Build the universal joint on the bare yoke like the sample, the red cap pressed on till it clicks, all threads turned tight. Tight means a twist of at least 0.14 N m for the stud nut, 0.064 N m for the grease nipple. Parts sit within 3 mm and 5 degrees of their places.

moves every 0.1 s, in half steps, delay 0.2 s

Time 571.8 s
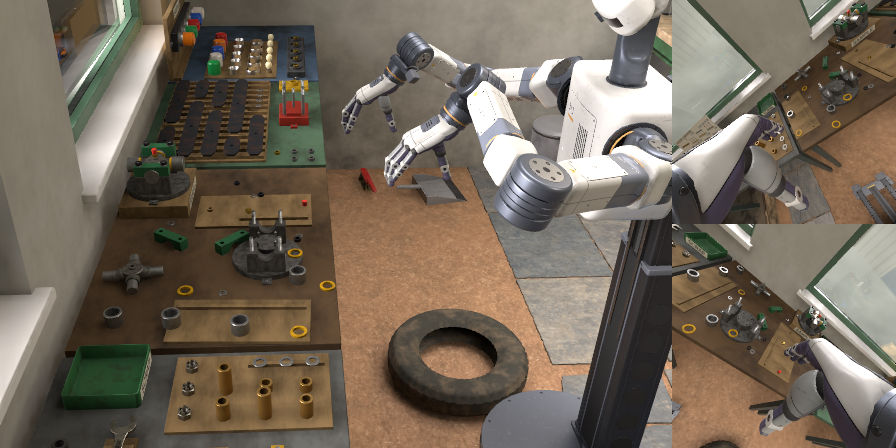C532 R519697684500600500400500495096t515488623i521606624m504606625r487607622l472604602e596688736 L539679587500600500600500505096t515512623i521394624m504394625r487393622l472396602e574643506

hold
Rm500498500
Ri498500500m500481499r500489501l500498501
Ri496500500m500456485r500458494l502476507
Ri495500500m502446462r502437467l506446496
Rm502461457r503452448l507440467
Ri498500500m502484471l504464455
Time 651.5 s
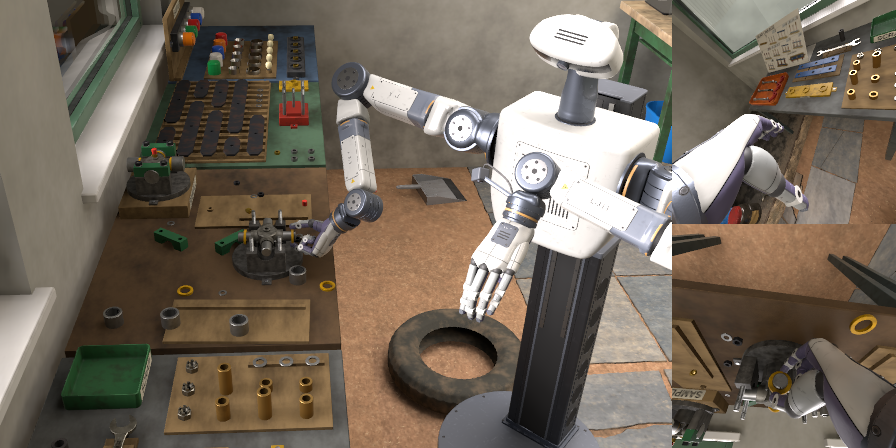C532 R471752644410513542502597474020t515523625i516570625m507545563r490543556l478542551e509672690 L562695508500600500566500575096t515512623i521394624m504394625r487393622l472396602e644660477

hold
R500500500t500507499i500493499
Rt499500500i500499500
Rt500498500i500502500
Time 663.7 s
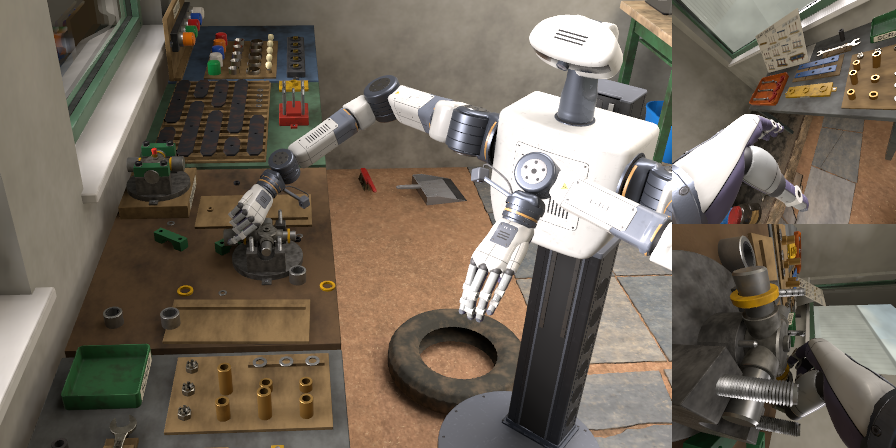C532 R433752642427567486506487401021t516522624i516571625m507544563r490542556l478541551e530686706 L562695508500600500566500575096t515512623i521394624m504394625r487393622l472396602e644660477

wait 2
R504498502e508512503
R506500502500500502500
R508500503
R508498501
hold
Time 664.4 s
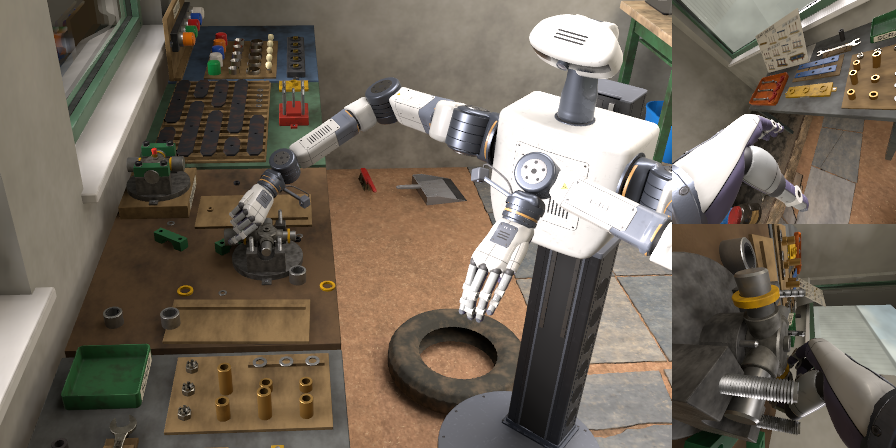C532 R433752643427567487506487401021t516522624i516571625m507544563r490542556l478541551e531688707 L562695508500600500566500575096t515512623i521394624m504394625r487393622l472396602e644659477

hold
hold
hold
R508500501e508512503
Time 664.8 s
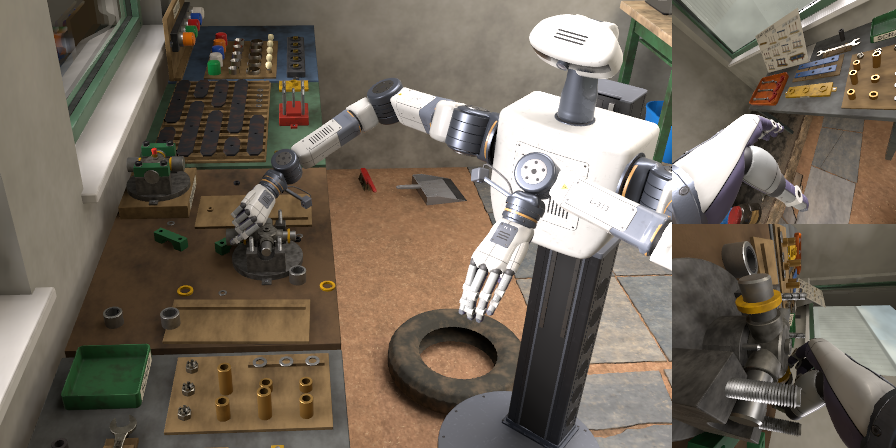C532 R434752643426566486507487401021t516522624i516571625m507544563r490542556l478541551e532688707 L562695508500600500566500575096t515512623i521394624m504394625r487393622l472396602e644660477

R514498501
R520496502
R522498502
R522498502e523508510
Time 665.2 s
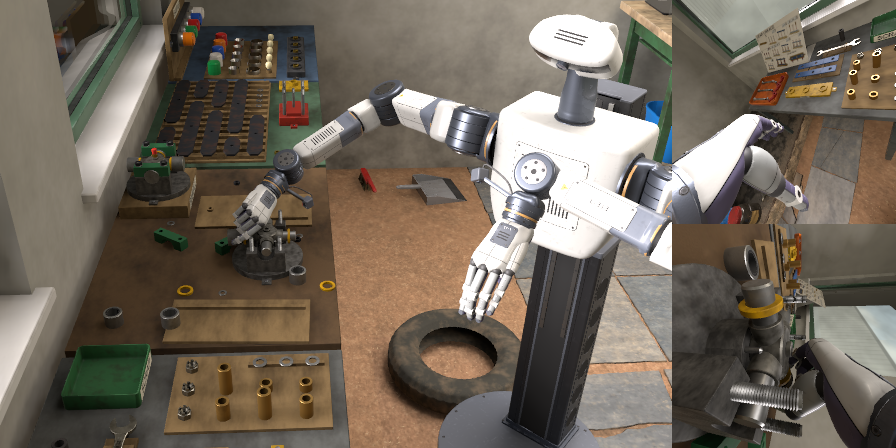C532 R436752643427566486506487401021t516522624i516571625m507544563r490542556l478541551e534690708 L562695508500600500566500575096t515512623i521394624m504394625r487393622l472396602e644660477

R518498499
R510498499
R504498500
hold
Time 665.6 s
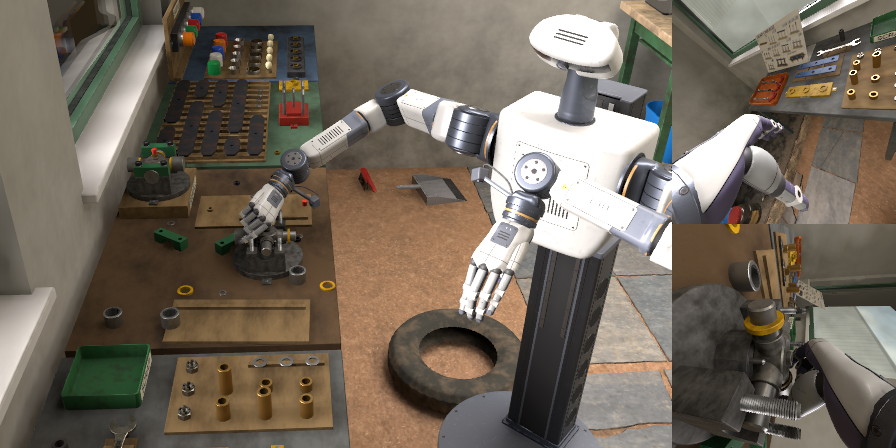C532 R440752643426566487506487401021t516522624i516571625m507544563r490542556l478541551e538690710 L562695508500600500566500575096t515512623i521394624m504394625r487393622l472396602e644660477

hold
Rt503532489i504469488r500501500
Rt501511498i501489498
Rt500499500i500501500r500499500
Rt500497500i500503500r500499500
Rt500496500i500505500
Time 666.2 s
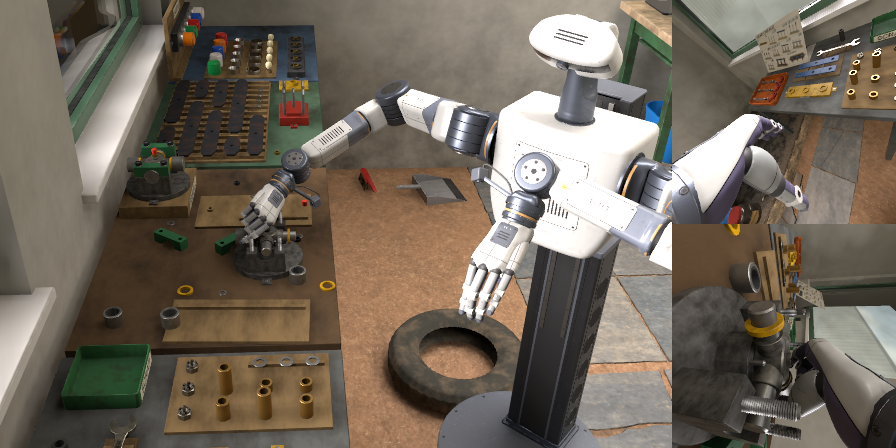C532 R440752643426566487506487401022t517521624i516571625m507544563r490542556l478541551e538690710 L562695508500600500566500575096t515512623i521394624m504394625r487393622l472396602e644660477

Rt499493500i500508500m500499505r500500503l500500503
R500502500t498496500i499504500m500498507r500499504l500499503
Rt499499500i499501500m500499507r500499507l501498506
Rm499500506
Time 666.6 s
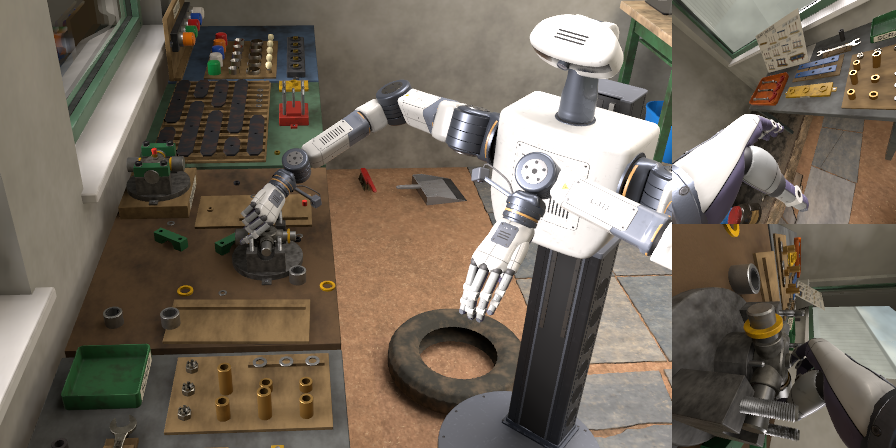C532 R441751643426566486507487401030t516516625i516578626m507544564r490541557l478541552e538690710 L562695508500600500566500575096t515512623i521394624m504394625r487393622l472396602e644660477

Rr500500504l500500503
Rm500501503r500500502l500500502
Rr500500502
hold
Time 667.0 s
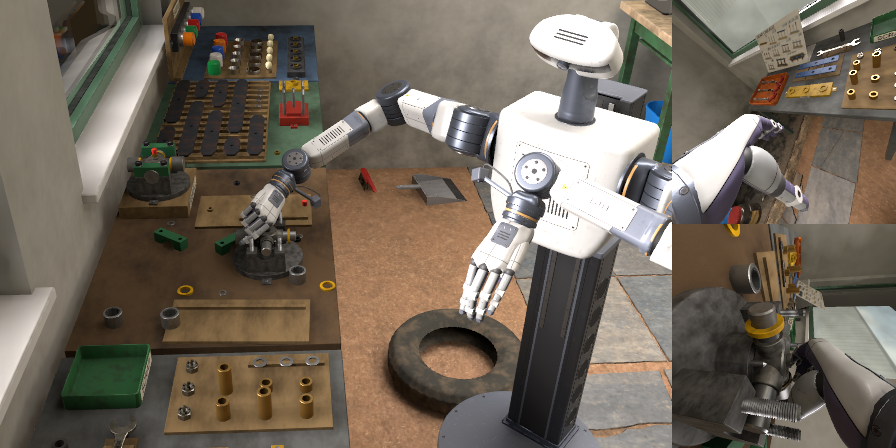C532 R440752643426566486507487401032t515515625i515579626m506543573r490540564l478539558e538690710 L562695508500600500566500575096t515512623i521394624m504394625r487393622l472396602e644660477

R502498500
R508492501
R514484503
R522470506e525492512
R524454504e527480514
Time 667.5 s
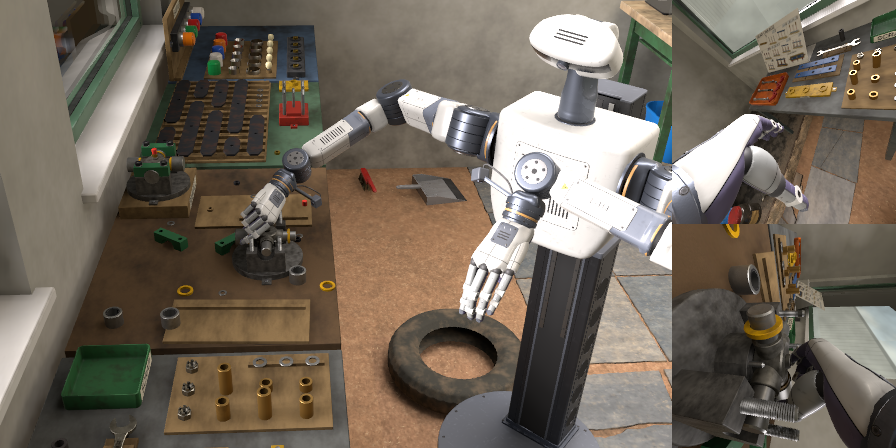C532 R441751643426566486507487401032t515515625i515579626m506544574r490540566l478539559e538690710 L562695508500600500566500575096t515512623i521394624m504394625r487393622l472396602e644660477

R516434503e519458513
R506422500e513450511
R500428500e508456507
R500450500e506466504
